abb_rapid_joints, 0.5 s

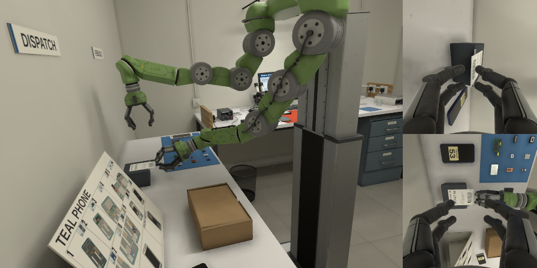R joints 5 34 57 16 121 146 -63, 622 -244 1062, -9 0 -100, -100 0 9, 55, tips 18 -36 147, 18 35 146, -18 36 147, -18 -36 147. L joints -58 32 -8 52 88 64 76, 568 -212 880, 93 -2 -35, 35 -1 93, 18, tips 18 17 146, 18 -17 146, -18 -16 146, -18 17 146. Torso joints 777. Base. Camera 572 847 1320, -18 -94 -29, -97 22 -8
T_ROB_R: MoveAbsJ [4.6,33.6,57.2,16.0,121.2,145.7,-63.2], vmax, fine, tool0;
T_ROB_R: g_MoveTo 54.9;
T_ROB_R: Set_thumb [18.2,-35.8,146.5];
T_ROB_R: Set_index [18.4,35.1,146.1];
T_ROB_R: Set_middle [-18.4,35.6,146.7];
T_ROB_R: Set_ring [-18.4,-36.1,146.7];
T_ROB_L: MoveAbsJ [-58.2,31.7,-7.8,51.7,87.9,64.1,75.9], vmax, fine, tool0;
T_ROB_L: g_MoveTo 18.2;
T_ROB_L: Set_thumb [18.1,16.9,146.4];
T_ROB_L: Set_index [18.4,-17.3,146.0];
T_ROB_L: Set_middle [-18.4,-16.5,146.3];
T_ROB_L: Set_ring [-18.4,17.1,146.1];
Set_torso [777.4];
Set_base [0.0,0.0,0.0];

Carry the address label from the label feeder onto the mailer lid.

T_ROB_R: MoveAbsJ [4.6,33.5,57.3,15.9,121.2,145.7,-63.2], vmax, fine, tool0;
T_ROB_R: g_MoveTo 55.1;
T_ROB_R: Set_thumb [18.2,-36.5,146.8];
T_ROB_R: Set_index [18.4,35.2,146.1];
T_ROB_R: Set_middle [-18.4,35.5,146.8];
T_ROB_R: Set_ring [-18.4,-36.1,147.5];
T_ROB_L: MoveAbsJ [-55.7,37.1,-9.7,43.7,84.6,59.6,83.1], vmax, fine, tool0;
T_ROB_L: g_MoveTo 16.5;
T_ROB_L: Set_thumb [18.1,16.2,147.0];
T_ROB_L: Set_index [18.4,-16.3,146.6];
T_ROB_L: Set_middle [-18.4,-15.6,146.9];
T_ROB_L: Set_ring [-18.4,16.2,146.7];
